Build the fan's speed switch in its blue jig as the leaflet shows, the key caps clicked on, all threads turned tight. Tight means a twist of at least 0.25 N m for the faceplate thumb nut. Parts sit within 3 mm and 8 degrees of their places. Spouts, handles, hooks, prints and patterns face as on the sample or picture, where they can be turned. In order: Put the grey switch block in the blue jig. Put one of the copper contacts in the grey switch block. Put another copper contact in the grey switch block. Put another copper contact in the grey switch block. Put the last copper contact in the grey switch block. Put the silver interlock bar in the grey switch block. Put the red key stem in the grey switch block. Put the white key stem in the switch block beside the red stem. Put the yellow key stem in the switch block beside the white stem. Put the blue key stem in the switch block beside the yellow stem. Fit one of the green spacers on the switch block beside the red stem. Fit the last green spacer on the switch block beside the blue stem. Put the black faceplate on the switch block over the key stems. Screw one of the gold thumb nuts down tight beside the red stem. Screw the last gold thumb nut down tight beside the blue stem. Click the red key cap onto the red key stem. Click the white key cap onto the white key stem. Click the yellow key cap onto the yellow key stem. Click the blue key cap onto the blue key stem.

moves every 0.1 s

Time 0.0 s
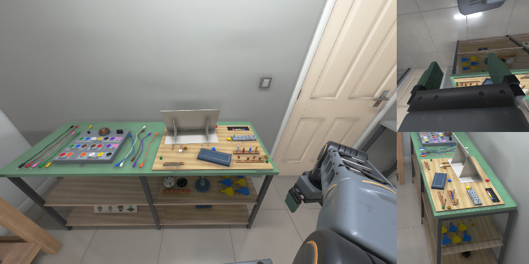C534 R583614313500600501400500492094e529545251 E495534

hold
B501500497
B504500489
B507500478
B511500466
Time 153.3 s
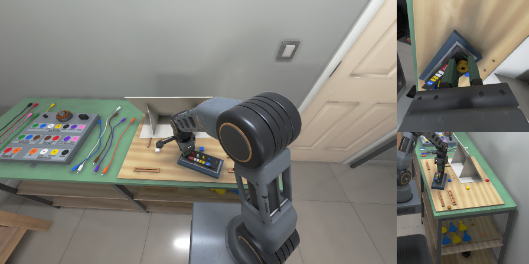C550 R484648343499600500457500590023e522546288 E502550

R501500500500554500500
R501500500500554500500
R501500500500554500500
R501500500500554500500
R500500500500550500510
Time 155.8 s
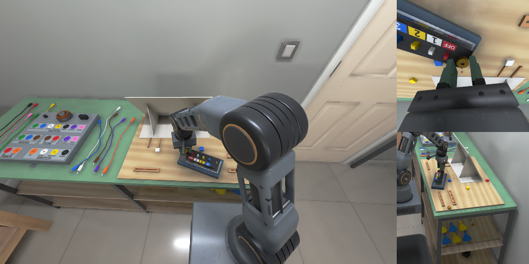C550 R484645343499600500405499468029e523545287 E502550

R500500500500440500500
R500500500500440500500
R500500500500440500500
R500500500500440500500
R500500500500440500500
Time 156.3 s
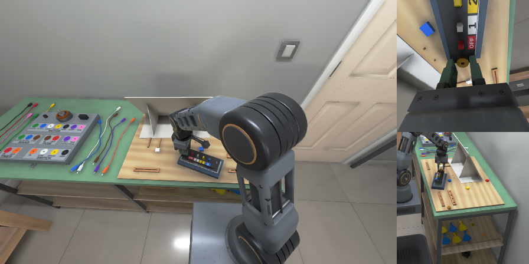C550 R484645343499600500485500401029e523545287 E502550

R500500500500440500500
R500500500500440500500
R500504500500440501500
R500507500500444501500
R500507500500464500500
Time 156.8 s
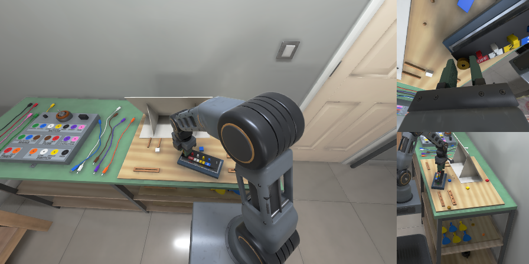C550 R484647343499600500577501436029e522546288 E502550

R500505500500486500472
hold
hold
hold
hold
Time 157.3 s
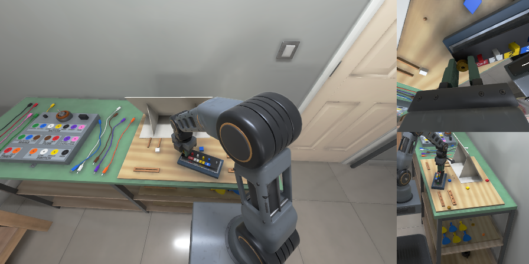C550 R484648343499600500580501440023e522546288 E502550

hold
R500500500500522500500
R500500500500545500500
R500500500500555499500
R500500500500555499500
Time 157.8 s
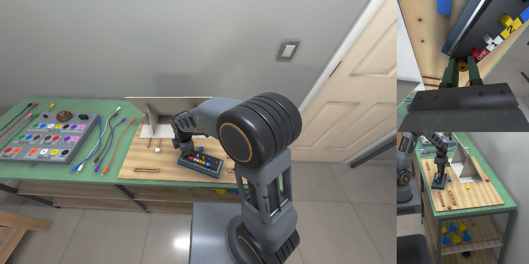C550 R484648343499600500531501405022e522546288 E502550

R500500500500554499500
R500500500500554499500
R500500500500555499500
R500500500500555500500
R500500500500555500500
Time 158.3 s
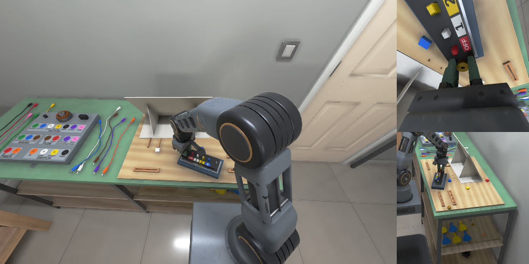C550 R484648343499600501438500422022e522546288 E502550

R500500500500555500500
R500500500500556500500
R500500500500496500500
hold
hold
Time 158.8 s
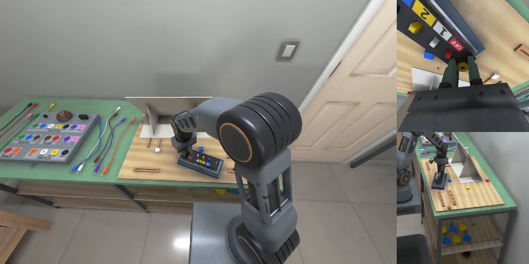C550 R484648343499600501419500441022e522546288 E502550

hold
hold
R500500500500499500500
R500500500500505500500
R500500500500516500500
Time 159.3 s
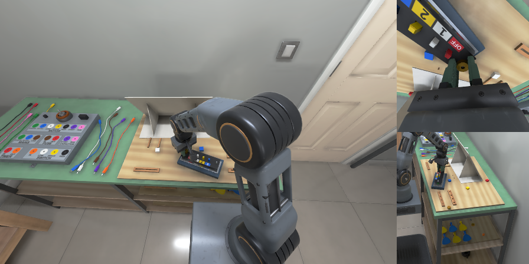C550 R484648343499600501417500445022e522546288 E502550

R500500499499519500500
hold
R500500499500504500500
hold
hold
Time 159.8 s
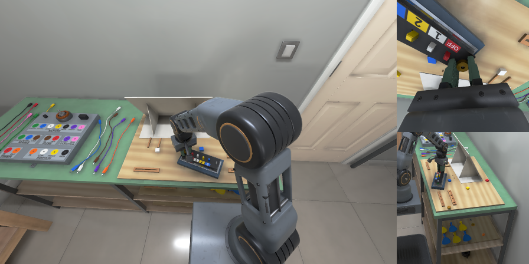C550 R484648343499600501410500456022e522546288 E502550

hold
hold
R500500499499502500510
R500500499499502500506
hold
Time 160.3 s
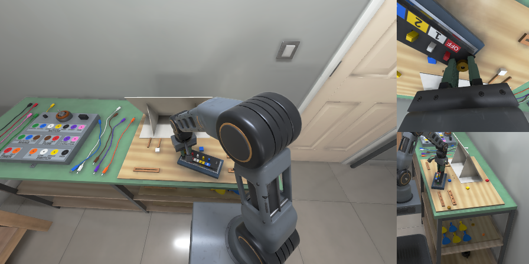C550 R484648343499600500410499456022e522546288 E502550

R500500499500501500500
hold
hold
hold
hold
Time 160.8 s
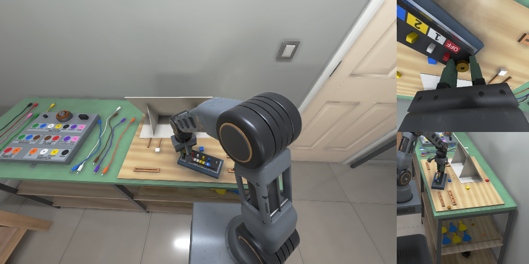C550 R484648343499600500410499457028e522546288 E502550

R501492500
R504484500500499500500
R516479499500494500500
R530481497500489500507
R546489495500481500500
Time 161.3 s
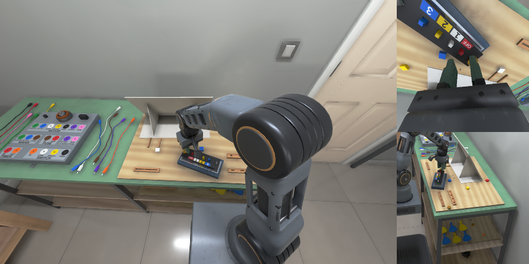C550 R493640342499600500415499447029e527543283 E502550

R556500493500475500500
R561507493500471500500
R562510493500470500500
R562511493500470500500
R562511493500470499500
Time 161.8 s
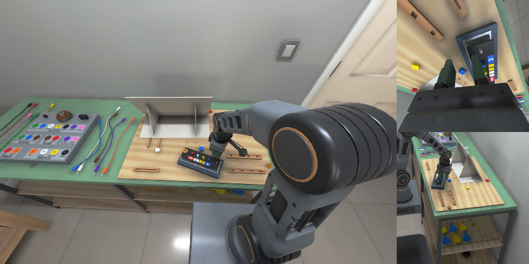C550 R525644338498600500453500412035e538540276 E502550

R563511493500470499500
R563511493500470499500
R563511493500470500500
R562511493500470500500
R562512493500470499500
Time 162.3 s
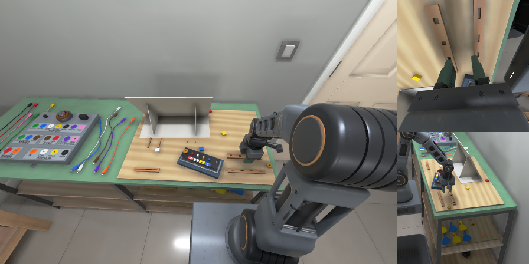C550 R558650335498600500505500400035e545540276 E502550

R561512493500471499500
R557512494500475500500
R550512495500481500500
R536512496500488499500
R522511498501494499500
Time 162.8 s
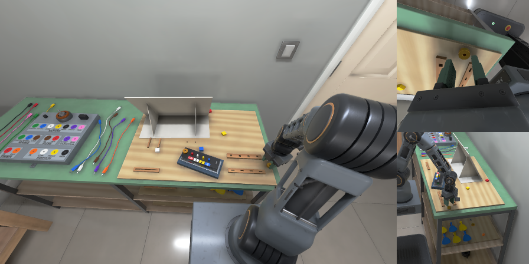C550 R582656332499600500539501408035e555542283 E502550

R510507499
hold
hold
hold
R501504501
R501509501
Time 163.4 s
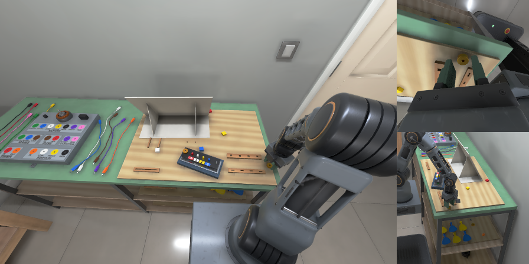C550 R584658332499600501540501408035e557543284 E502550

R501510500
R500509499
R500506500
R500504500
hold
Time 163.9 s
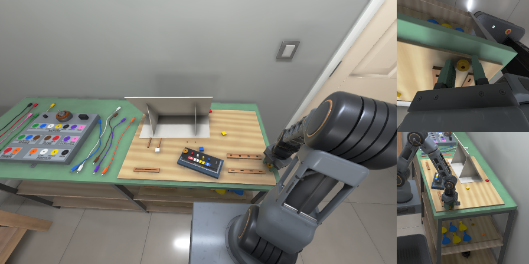C550 R584662332499600501540501408035e558545287 E502550

hold
R500500500500500500465
hold
hold
hold
hold
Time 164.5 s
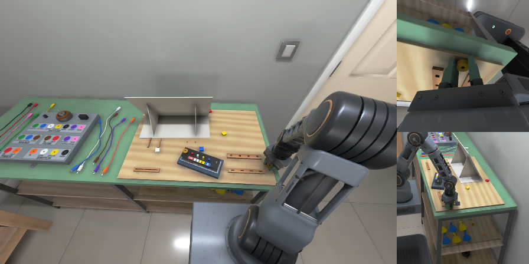C550 R584662332499600501540501408023e558545287 E502550

hold
hold
hold
R497494500
R491488500500498500500
R477483499500490500500
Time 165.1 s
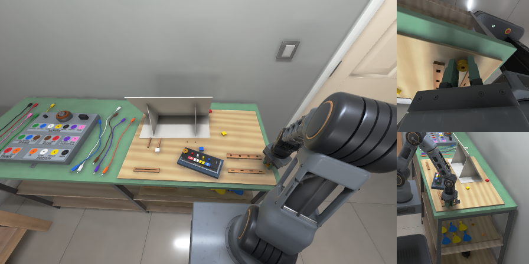C550 R581659332499600501542501409023e557544285 E502550

R462482498500480500500
R449482498500471500500
R441483497500466500500
R438483497500463501500
R438483497500462501500
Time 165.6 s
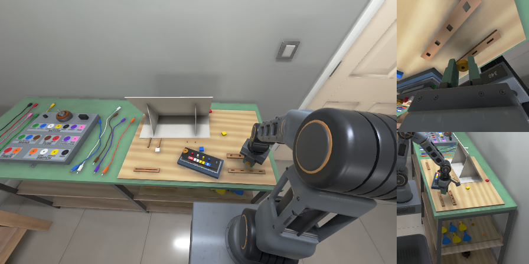C550 R553649330500600501585500447023e545539273 E502550

R438484497500461501500
R439484497500462501500
R442486498500466501500
R448489498499472501500
R462496499499482501500
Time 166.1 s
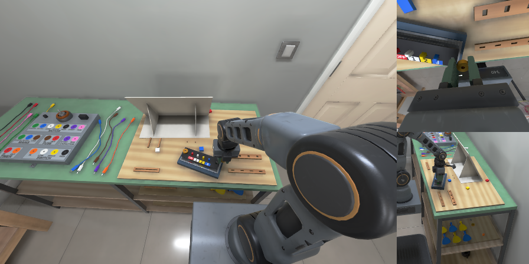C550 R524642329500600500600500503023e540538266 E502550

R476501500500491501500
R489502500
hold
hold
R500500500
R500501500
